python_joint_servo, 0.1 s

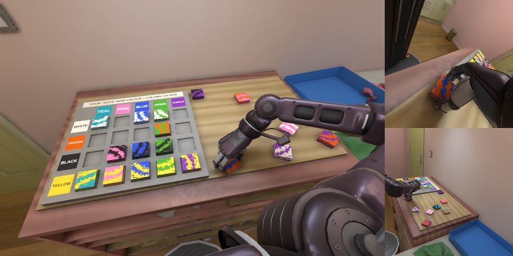R joints 100 98 -117 127 114 -60 -71, 278 -275 910, 0 0 -100, 4 100 0, 61, tips 13 3 105, 20 76 105, 5 77 105, -8 33 56, -18 33 50. Torso joints 658. Base. Head -31 50. Camera 116 -43 1375, 56 -33 -76, -52 -86 0
arm.servo_j([1.744, 1.719, -2.044, 2.211, 1.985, -1.054, -1.241])
arm.gripper.move(0.061)
arm.move_thumb(0.013, 0.003, 0.105)
arm.move_index(0.020, 0.076, 0.105)
arm.move_middle(0.005, 0.077, 0.105)
arm.move_ring(-0.008, 0.033, 0.056)
arm.move_little(-0.018, 0.033, 0.050)
torso.move(0.658)
base.move(0.000, 0.000, 0.000)
head.move(-0.545, 0.864)

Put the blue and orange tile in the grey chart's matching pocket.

arm.servo_j([1.741, 1.719, -2.047, 2.212, 1.983, -1.049, -1.243])
arm.gripper.move(0.039)
arm.move_thumb(0.013, 0.015, 0.105)
arm.move_index(0.020, 0.064, 0.105)
arm.move_middle(0.005, 0.065, 0.105)
arm.move_ring(-0.008, 0.034, 0.055)
